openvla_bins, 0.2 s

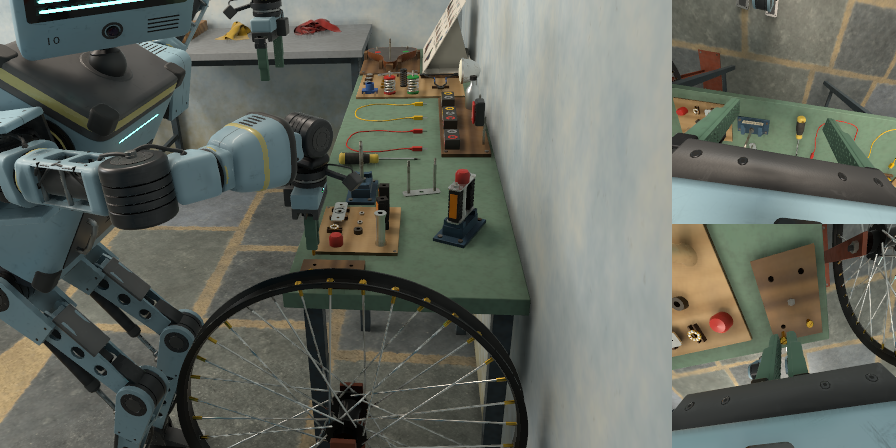R -43 31 1168, 4 88 47, -13 47 -87, 9. L -149 -364 1468, 5 88 47, 19 -47 86, 110. Base. Camera 1462, -5 -88 -47

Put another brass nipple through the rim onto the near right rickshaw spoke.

128 126 127 128 128 128 0 128 128 128 128 128 128 255 128 128 128
